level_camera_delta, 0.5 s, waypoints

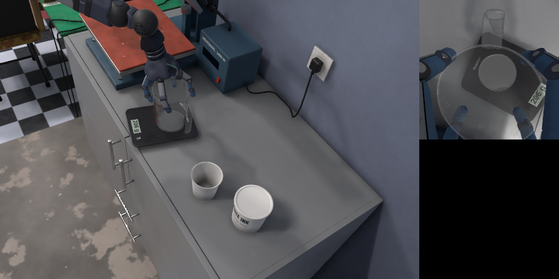R -35 818 839, 31 95 -10, -95 31 4, 118, tips 0 -68 147, 63 1 147, 0 66 146, -62 1 147. Base. Camera 955, 8 77 63, 99 -10 0

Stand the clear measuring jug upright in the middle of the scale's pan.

R500500500500498499501t500499500i501500500m500501500r499500500 B499500500
